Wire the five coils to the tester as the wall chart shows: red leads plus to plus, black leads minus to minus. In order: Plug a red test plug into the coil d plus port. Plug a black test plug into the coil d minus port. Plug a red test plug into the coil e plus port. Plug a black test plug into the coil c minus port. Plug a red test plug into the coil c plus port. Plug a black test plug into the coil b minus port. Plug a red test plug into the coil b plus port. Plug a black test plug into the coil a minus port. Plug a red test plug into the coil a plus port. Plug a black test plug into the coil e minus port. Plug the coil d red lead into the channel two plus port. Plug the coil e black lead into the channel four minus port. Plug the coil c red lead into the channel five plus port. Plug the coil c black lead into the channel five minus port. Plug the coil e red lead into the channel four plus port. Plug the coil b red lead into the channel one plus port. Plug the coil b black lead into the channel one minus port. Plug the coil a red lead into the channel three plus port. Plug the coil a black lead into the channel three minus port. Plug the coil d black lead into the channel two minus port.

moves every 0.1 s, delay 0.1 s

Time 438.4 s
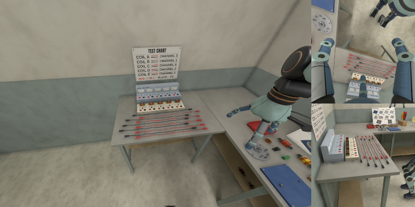C541 R589586308500600500400500507142t500418647i571541647m429541647e548511233

hold
B504502503
B513507509
B526514518
B538521526
B546526532
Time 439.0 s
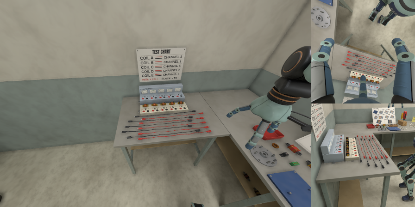C541 R589586308500600500400500507142t500418647i571541647m429541647e548511232

B551529535
B552530536
B549528534
B543524530
B533519524
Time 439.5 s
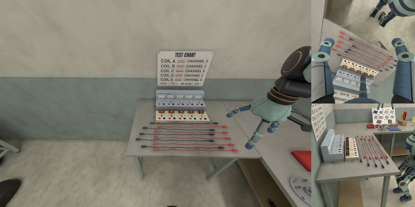C541 R589586308500600499400500507142t500418647i571541647m429541647e549511230

B521512516
B508505506
hold
hold
hold
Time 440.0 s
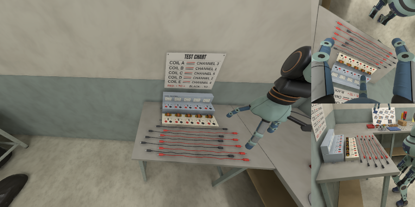C541 R589586308500600500400500507142t500418647i571541647m429541647e548511234

hold
hold
hold
hold
R503507501500500498500t500512500i490494500m510494500
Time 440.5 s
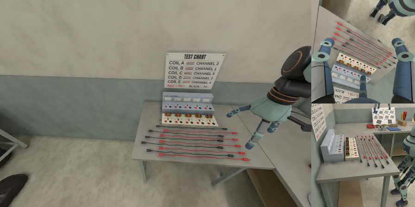C541 R589586308500600500400500507142t500418647i571541647m429541647e548511233

R507516501500500494500
R512526502499500491500t500510499i491495499m509495499
R516535502499500488500t500507499i491495499m509495499
R521544503499500485500t500506500i490495500m510495500
R523549503500499483500t500506500i489494500m510494500
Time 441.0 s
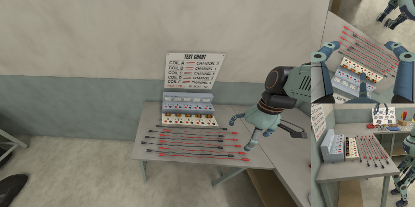C541 R596599309515599498401515507115t500433646i557533646m443533646e549511236

R523552503500499482500t500506500i489494500m511494500
R524553503500500481500t500507500i490494500m510494500
R524553504500500482500t500508500i490494500m510494500
R524554504499499482500t500508500i490494500m510494500
R524554503499499482500t500509500i490494500m510494500
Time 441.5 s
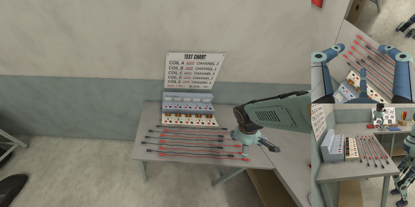C541 R610627311546589496411546506085t500444647i541524647m459524647e555514250

R523553503500499482500t500509500i490494500m510494500
R521550502500500485500t500511500i490494500m510494500
R519544501500500489500t500512500i490494500m511494500
R516537500t500512500i489494500m511494500
R512530500501500497500t500512500i491495500m509495500
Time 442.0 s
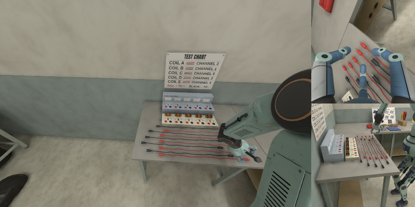C541 R622652312567574495426567504051t500460647i526515647m474515647e564527277

R509524499t500512500i495497500m505497500
R507518499t500512500i497498500m503498500
R504509500t500503499i494497498m506497498
Rt500511496i483490492m517490492
Rt500504499i496497498m504498498
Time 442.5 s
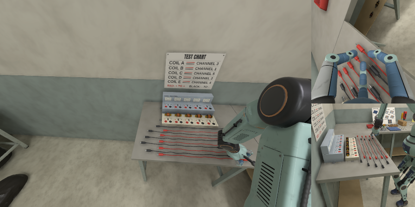C541 R626662312568573496427568505026t500475646i517510646m483510646e569535286

Rt500511497i491494495m510494495
Rt500498502i509505504m491505504
hold
hold
Rt500503501i499500502m501500502
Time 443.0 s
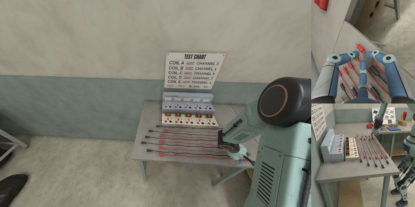C541 R626662312568573496427568505022t500480646i516509646m484509646e569535286

Rm503498501
Rt500504500
Rt500503499i495497498m505497498
Rt500508496i490494494m511494494
Rt500501500i501500500m499500500
